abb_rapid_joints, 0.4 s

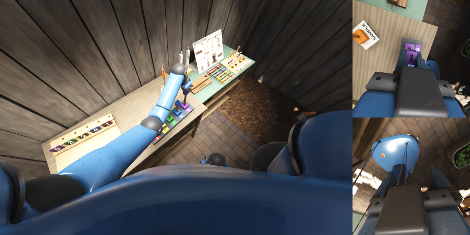R joints -9 -48 135 0 -86 9, 150 -204 856, 1 0 -100, 0 -100 0, 94. L joints -32 44 64 7 -89 -20, 631 -154 1022, 21 -27 -94, -80 -60 0, 25. Torso joints 741. Base. Camera 95 -9 1648, 47 -7 -88, -14 -99 0
T_ROB_R: MoveAbsJ [-9.1,-48.2,134.6,0.0,-86.2,9.2], vmax, fine, tool0;
T_ROB_R: g_MoveTo 94.0;
T_ROB_L: MoveAbsJ [-31.5,43.9,64.1,6.9,-89.3,-20.4], vmax, fine, tool0;
T_ROB_L: g_MoveTo 25.3;
Set_torso [741.2];
Set_base [0.0,0.0,0.0];

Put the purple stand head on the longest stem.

T_ROB_R: MoveAbsJ [-9.2,-48.2,134.6,0.0,-86.1,9.2], vmax, fine, tool0;
T_ROB_L: MoveAbsJ [-31.4,43.3,63.5,7.2,-87.9,-20.5], vmax, fine, tool0;
T_ROB_L: g_MoveTo 14.6;
Set_base [0.1,0.0,0.0];
